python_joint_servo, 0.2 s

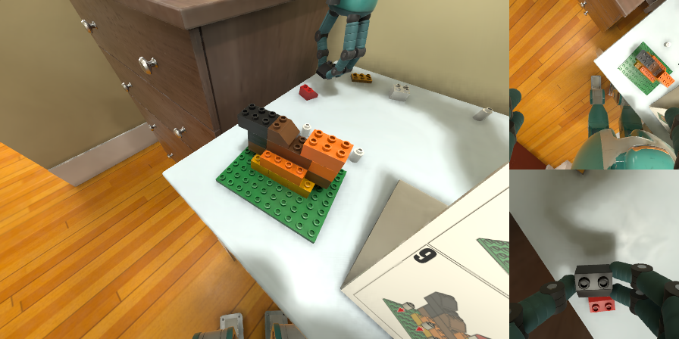R joints 91 48 -86 73 -87 73 25, 568 -193 55, 0 -1 -100, -95 -32 0, 26, tips 0 -22 144, 12 21 146, -12 21 146. L joints 109 60 -49 114 -61 112 -4, 349 132 388, 0 0 -100, 0 -100 0, 126, tips 0 75 145, 12 -74 147, -12 -74 147. Torso joints 465. Base. Head -4 54. Camera 180 -5 223, 59 -4 -81, -7 -100 0
right.servo_j([1.583, 0.832, -1.507, 1.267, -1.521, 1.276, 0.439])
right.gripper.move(0.026)
right.move_thumb(0.000, -0.022, 0.144)
right.move_index(0.012, 0.021, 0.146)
right.move_middle(-0.012, 0.021, 0.146)
left.servo_j([1.898, 1.053, -0.856, 1.983, -1.072, 1.946, -0.065])
left.gripper.move(0.126)
left.move_thumb(0.000, 0.075, 0.145)
left.move_index(0.012, -0.074, 0.147)
left.move_middle(-0.012, -0.074, 0.147)
torso.move(0.465)
base.move(0.000, 0.000, 0.000)
head.move(-0.065, 0.944)

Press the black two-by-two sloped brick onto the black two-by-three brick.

right.servo_j([1.612, 0.857, -1.500, 1.418, -1.532, 1.303, 0.301])
right.gripper.move(0.011)
right.move_thumb(0.000, -0.006, 0.139)
right.move_index(0.012, 0.009, 0.142)
right.move_middle(-0.012, 0.008, 0.142)
head.move(-0.067, 0.943)
